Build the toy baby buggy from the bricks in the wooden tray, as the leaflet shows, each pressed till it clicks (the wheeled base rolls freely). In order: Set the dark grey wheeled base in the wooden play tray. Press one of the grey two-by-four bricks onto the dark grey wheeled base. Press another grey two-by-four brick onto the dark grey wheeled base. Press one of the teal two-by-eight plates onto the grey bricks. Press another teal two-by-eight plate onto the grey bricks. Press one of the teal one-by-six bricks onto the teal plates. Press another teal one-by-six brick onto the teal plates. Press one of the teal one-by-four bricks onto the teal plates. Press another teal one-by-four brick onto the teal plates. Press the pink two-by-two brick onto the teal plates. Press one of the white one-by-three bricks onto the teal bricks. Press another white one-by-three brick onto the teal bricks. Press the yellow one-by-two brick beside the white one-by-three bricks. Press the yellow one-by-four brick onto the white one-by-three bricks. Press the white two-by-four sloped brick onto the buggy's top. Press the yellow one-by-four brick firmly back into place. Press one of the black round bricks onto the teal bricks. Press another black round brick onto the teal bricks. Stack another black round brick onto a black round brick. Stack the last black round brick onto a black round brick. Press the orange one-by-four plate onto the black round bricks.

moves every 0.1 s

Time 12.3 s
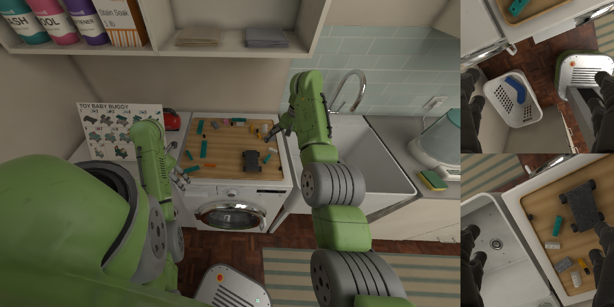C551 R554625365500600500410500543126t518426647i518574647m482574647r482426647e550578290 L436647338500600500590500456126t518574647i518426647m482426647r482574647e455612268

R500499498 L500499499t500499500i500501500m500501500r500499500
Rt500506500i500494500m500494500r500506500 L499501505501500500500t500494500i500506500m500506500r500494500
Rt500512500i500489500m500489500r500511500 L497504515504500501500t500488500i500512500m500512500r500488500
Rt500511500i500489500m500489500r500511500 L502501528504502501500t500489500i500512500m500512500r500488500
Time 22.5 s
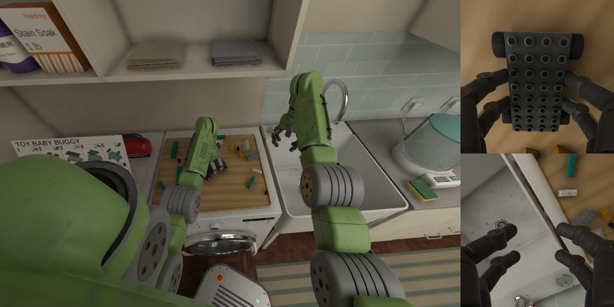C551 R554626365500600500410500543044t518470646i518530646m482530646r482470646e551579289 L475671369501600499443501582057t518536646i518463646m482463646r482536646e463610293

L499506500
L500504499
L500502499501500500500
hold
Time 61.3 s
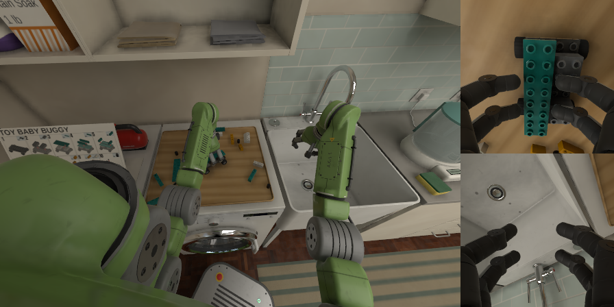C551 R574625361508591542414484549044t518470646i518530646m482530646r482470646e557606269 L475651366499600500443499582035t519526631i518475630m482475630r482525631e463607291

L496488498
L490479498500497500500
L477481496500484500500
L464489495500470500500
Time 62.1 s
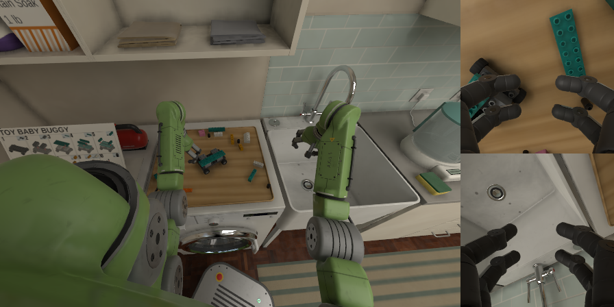C551 R574625361508591542414484549044t518470646i518530646m482530646r482470646e557606269 L445649363501600500402501518035t519526631i518475630m482475630r482525631e455609289

L453515494499466501500e486504498
Re500498501 L467511495500475501500e490505501
L483506497500487501500
hold
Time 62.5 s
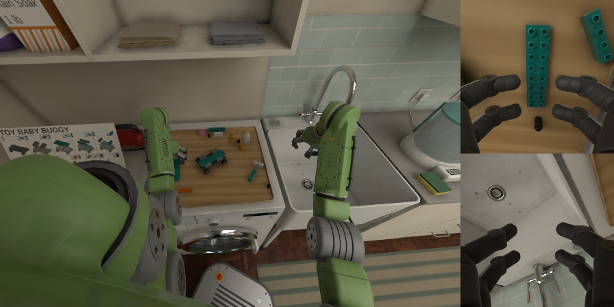C551 R574625361508591542414484549044t518470646i518530646m482530646r482470646e557606269 L433653362500600500401500487035t519526631i518475630m482475630r482525631e450611289

L500499499500500500500
hold
hold
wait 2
L501498499
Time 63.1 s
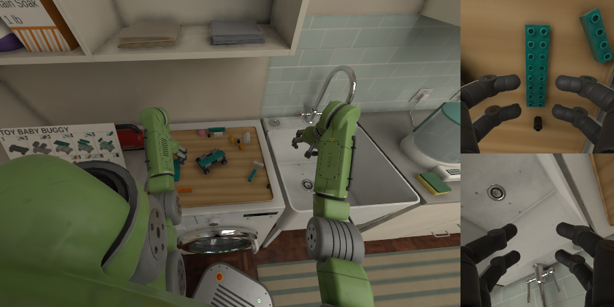C551 R574625361508591542414485549044t518470646i518530646m482530646r482470646e557606269 L433653362500600500401500487035t519526631i518475630m482475630r482525631e450611289

L502498499
hold
hold
hold
L500508499
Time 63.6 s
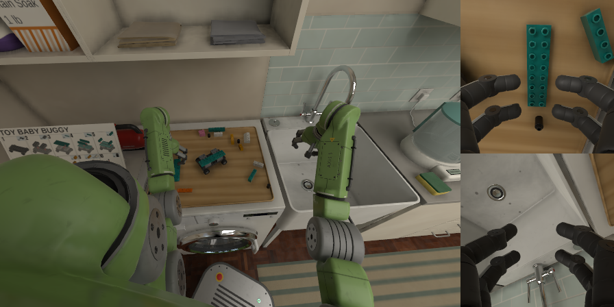C551 R574625361508591542414484549044t518470646i518530646m482530646r482470646e557606269 L433653362500600500401500487035t519526631i518475630m482475630r482525631e450611289

L500516499
L500521499
L500520499
L500515498
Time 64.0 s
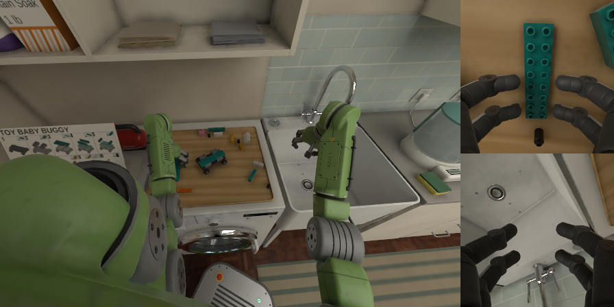C551 R574625361508591542414484549044t518470646i518530646m482530646r482470646e557606269 L433661362501600500401500487035t519526631i518475630m482475630r482525631e450615289

L501509498
L500504498
hold
hold
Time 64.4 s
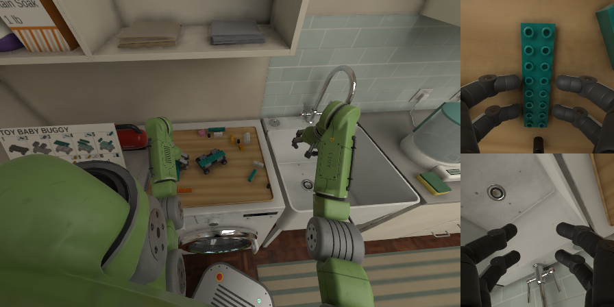C551 R574625361508591542414484549044t518470646i518530646m482530646r482470646e557606269 L433664362500600500401500487035t519526631i518475630m482475630r482525631e450617288

L501499499t500496500i500503500m500502500r500497500
Lt500493500i500505500m500504500r500495500
Lm500504500r500495500
Li500505500m500504500r500495500
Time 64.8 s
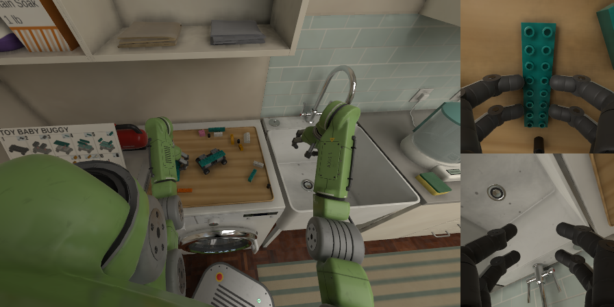C551 R574625361508591542414484549044t518470646i518530646m482530646r482470646e557606269 L433664362500600500401500487024t519519631i518479630m482478630r482521631e450617288

Li500505500m500504500r500495500
Lt500499500i500505500m500504500r500495500
Lt500498500i500505500m500504500r500495500
Lt500497500i500501500m500504501r500498500
Lt500500499i500502499m500501500r500497499
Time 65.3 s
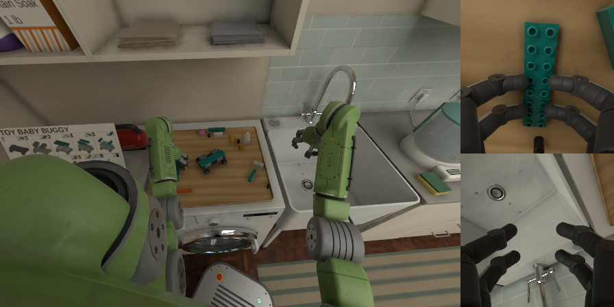C551 R574625361508591542414484549044t518470646i518530646m482530646r482470646e557606269 L433664362500600500401500487020t519518631i518483631m482482631r482517631e450617288

Lt500497497i500507496m500506497r500493496
Lt500494496i500511494m500510494r500489494
Lt500493496i500512493m500512493r500487493
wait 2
L503487500
L508474501500502500500i500512494
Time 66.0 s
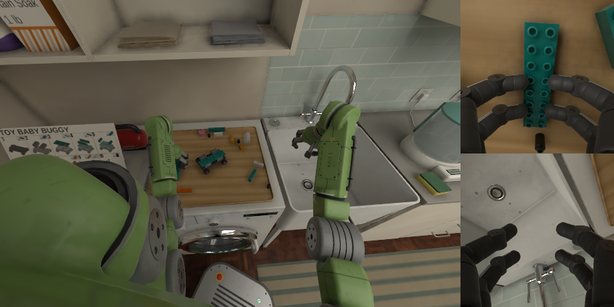C551 R574625361508591542414485549044t518470646i518530646m482530646r482470646e557606269 L433662362501600500401501487020t519518630i518483631m482482631r482517631e450616288

L520467505501514501500
L534468510500527500500
L547470515500537500500
L555474518500543500500
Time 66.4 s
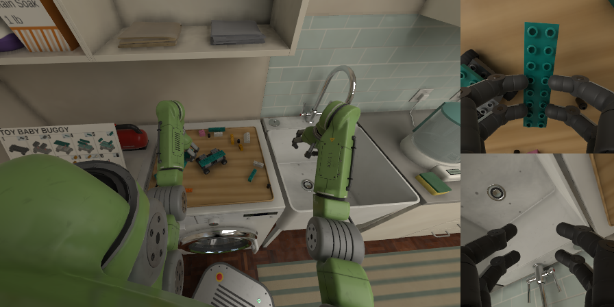C551 R574625361508591542414485549044t518470646i518530646m482530646r482470646e557606269 L449648367500600500404500529020t519518630i518483631m482482631r482517631e454608292

L557480518500545500500
L555486517500544499500
L546494513500536499500
L534502509500526499500
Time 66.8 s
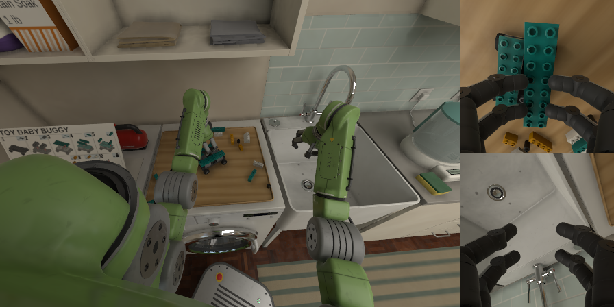C551 R574625361508591542414485549044t518470646i518530646m482530646r482470646e557606268 L468644373500600499432500573020t519518630i518483631m482482631r482517631e461600299

L518506505501514499500
L507508501
L502506499
hold
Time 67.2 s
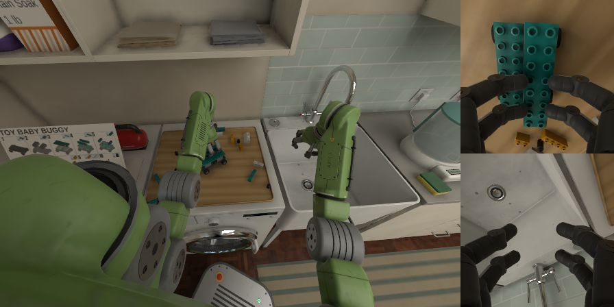C551 R574625361508591542414484549044t518470646i518530646m482530646r482470646e557606268 L473647375500600500441501581020t519518630i518483631m482482631r482517631e463602300

hold
hold
L501503498
L502506498501500501500
L501506498
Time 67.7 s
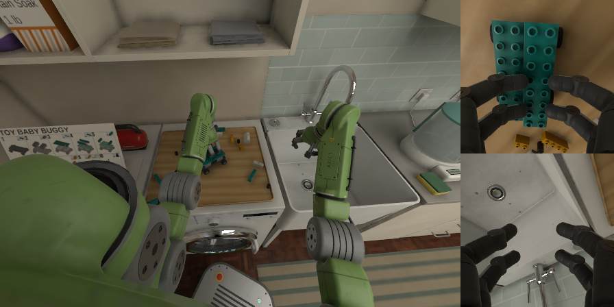C551 R574625361508591542414484549044t518470646i518530646m482530646r482470646e557606268 L474649375500600500441500581020t519518630i518483631m482482631r482517631e463603300

L501503498
Lt500494497m500512493
hold
L500501498
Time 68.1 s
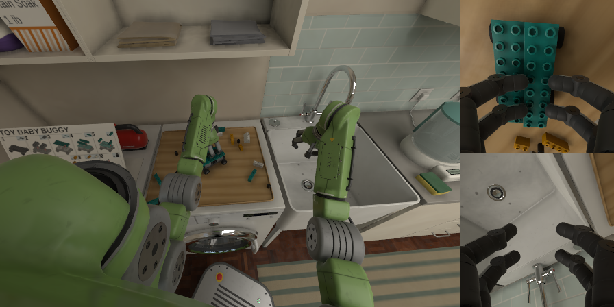C551 R574625361508591542414484549044t518470646i518530646m482530646r482470646e557606268 L474649375500600501441499581020t519518631i518483631m482482631r482517631e463604299

L500502498
hold
L500500499
hold
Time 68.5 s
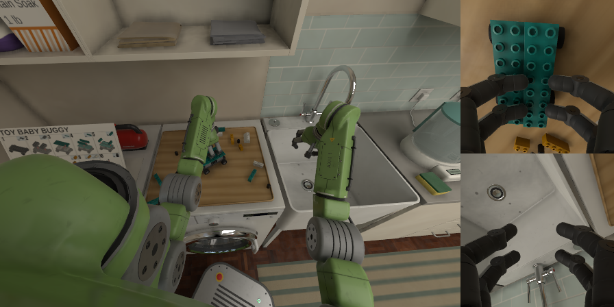C551 R574625361508591542414484549044t518470646i518530646m482530646r482470646e557606269 L474650375500600501441499581020t519518631i518483631m482482631r482517631e463604299

hold
L500503499
L500506499
L500508499
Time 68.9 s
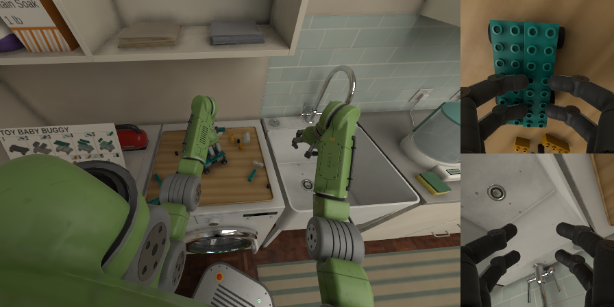C551 R574625361508590542414484549044t518470646i518530646m482530646r482470646e557606269 L474650375499600501441499581020t519518630i518483630m482482630r482517631e463604300

L499510498
hold
L499507499
L500503499t499493496m500511495
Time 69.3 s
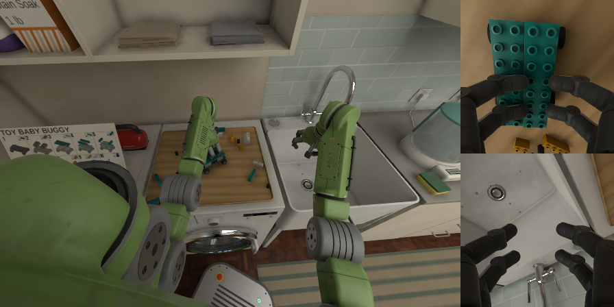C551 R574625362508590542414484549044t518470646i518530646m482530646r482470646e557606269 L474651376499600501441499581020t519519630i518483630m482482630r482517631e463605300

L500499499t500495497i500509496m500508496r500490495
L500498499t500498499i500503499m500503499r500496499
Lt500501500i500499500m500499500r500501500
L499498498t500502500
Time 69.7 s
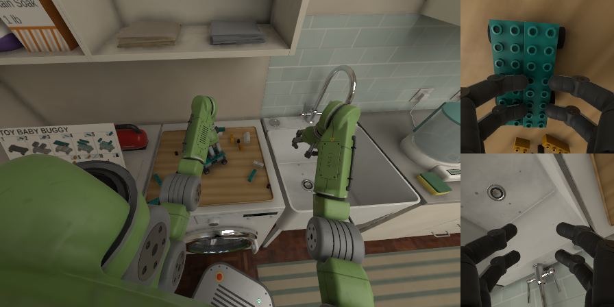C551 R574625361508591542414484549044t518470646i518530646m482530646r482470646e557606268 L474650375500600500441499581020t519519630i518483630m482482630r482517631e463604299

Lt500503500i500498500m500498500r500503500
Lt500505500i500495500m500495500r500506500
Lt500505500i500493500m500494500r500507499
hold
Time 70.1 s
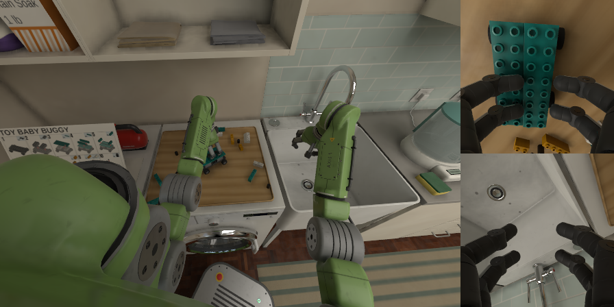C551 R574625361508591542414484549044t518470646i518530646m482530646r482470646e557606268 L474650375500600501441499581031t519524630i518477630m482477630r482523631e463604299

hold
Lr500501500
hold
L500496498
L500493498t500496500i500502500m500502500r500498500
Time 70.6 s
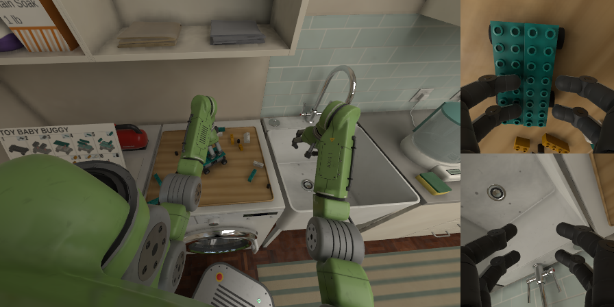C551 R574625361508591542414484549044t518470646i518530646m482530646r482470646e557606268 L474649375500600501441499581034t519525630i518475630m482475630r482525630e463604299

L497494497500502500500t500494500i500504500m500504500r500495500
L495497496500504499500m500504500
L495499496t500497500i500504500m500504500r500495500
L498499498500501500500t500498500i500504500m500504500r500495500
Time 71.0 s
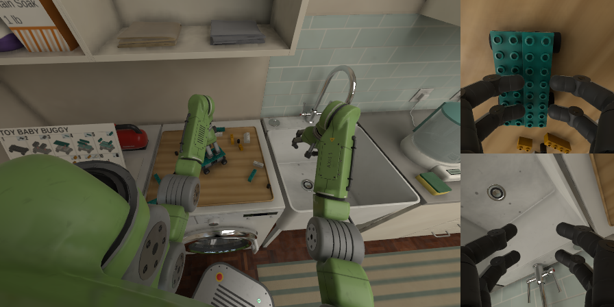C551 R574625361508591542414484549044t518470646i518530646m482530646r482470646e557606268 L472648374501600501444500583024t519520630i518480630m482480630r482520630e463603298

Li500504500m500504500r500495500
Lt500498500i500504500m500504500r500495500
Lt500497500i500504500m500504500r500495500
Lt500497500i500504500m500504500r500495500
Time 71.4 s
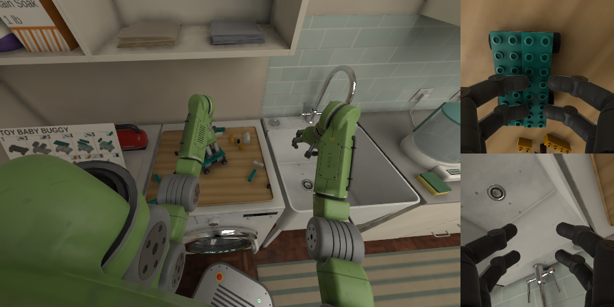C551 R574625361508591542414484549044t518470646i518530646m482530646r482470646e557606268 L472649374500600500444500583017t519517630i518484630m482484630r482514630e463603298

Lt500496500i500504500m500504500r500495500
Lt500496500i500504500m500504500r500495500
Lt500496500i500504500m500504500r500495500
Lt500496500i500504500m500504500r500495500
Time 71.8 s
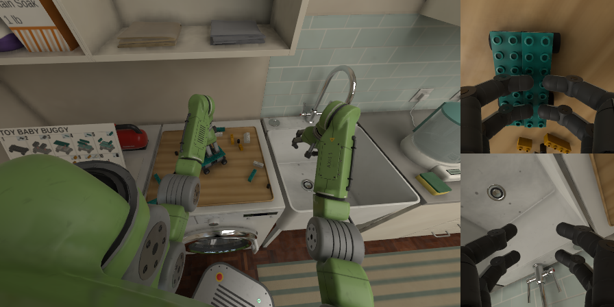C551 R574625361508591542414484549044t518470646i518530646m482530646r482470646e557606268 L472649374500600500444500583007t519512631i518489630m482489630r482508630e463603298

Lt500496500i500504500m500504500r500495500
Lt500496500i500504500m500504500r500497500
Lt500496500i500504501m500504501
L501500498t500496500i500504501m500505500
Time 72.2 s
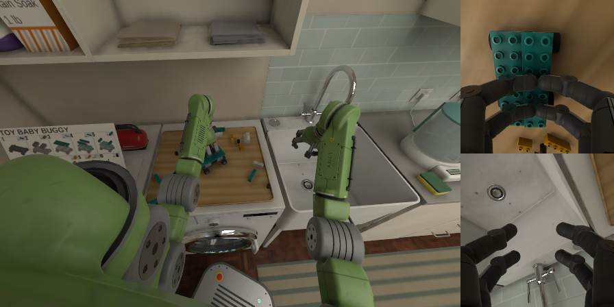C551 R574625361508591542414484549044t518470646i518530646m482530646r482470646e557606268 L472649374500600500444500583000t519507631i518493631m482492631r482506631e463603298

L501501498t500500499i500501500m500502499r500497499
L501503499t500497497i500505496m500506496r500493496
L500505499t500498498i500504497m500504497r500495497
L500506499
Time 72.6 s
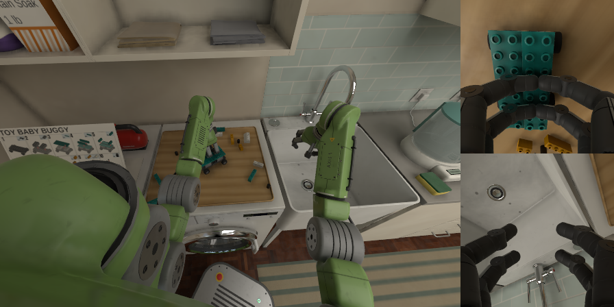C551 R574625361508591542414484549044t518470646i518530646m482530646r482470646e557606269 L472650374500600501444500583000t519507630i518494630m482493630r482505630e463604299

L500507498r500496498
L500510498i500502499m500503499
L499512498t500495498i500506497m500508497r500492496e500503501
Re501502502 L499515498t500493497i500510495m500511495r500488494e500502500
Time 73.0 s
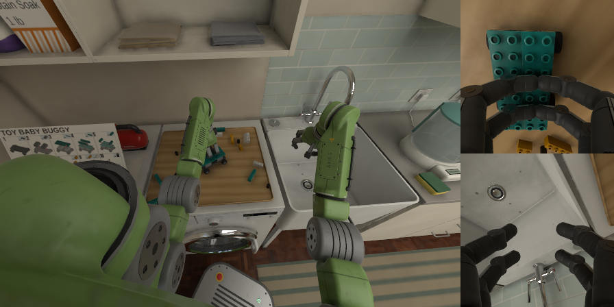C551 R574626362508590542414484549044t518470646i518530646m482530646r482470646e557607269 L472651375500600501444499583000t519506629i518494629m482493629r482505629e463605299

L499516498t500493497m500512494r500488494e500504499
L499515498e500506499
Re500499501 Le500507500
hold
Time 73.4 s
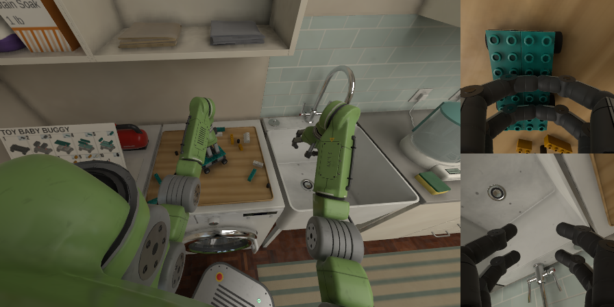C551 R574625362508590542414484549044t518470646i518530646m482530646r482470646e557607270 L473651376501600502444499583000t519505629i518495629m482493629r482505629e462604300

hold
hold
hold
L498511497
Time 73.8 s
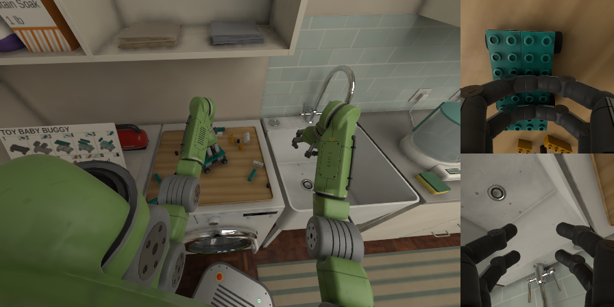C551 R574625362507590542414484549044t518470646i518530646m482530646r482470646e557606270 L473651376501600502444499583000t519505629i518495629m482493629r482505629e462604300

L498506497
L498501498
L499495498
L499487498
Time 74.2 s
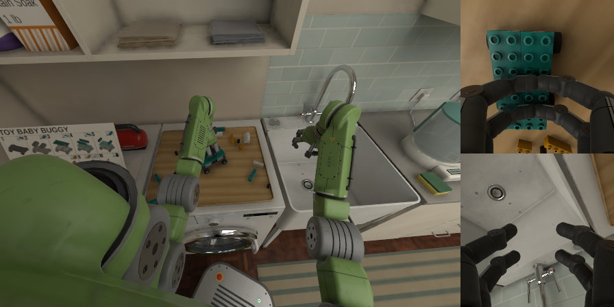C551 R574625361508591542414485549044t518470646i518530646m482530646r482470646e557606269 L472649374500600500444500583000t519505630i518495630m482493630r482504631e463603298

L500479498i500510494
L500480497
L500484498
L500491499
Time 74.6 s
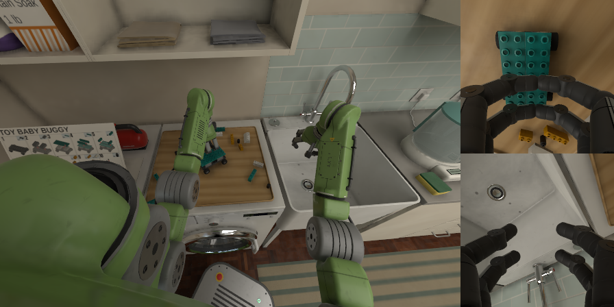C551 R574625361508591542414484549044t518470646i518530646m482530646r482470646e557606269 L472643374500600501444500583000t519505630i518495630m482493630r482504631e463599299

hold
Lt500495497i500508496m500510495r500491494
Lt500500499i500501499m500503498r500497498
Lt500501500i500501500m500503499r500498499
Lt500508507i500493507m500495506r500505505
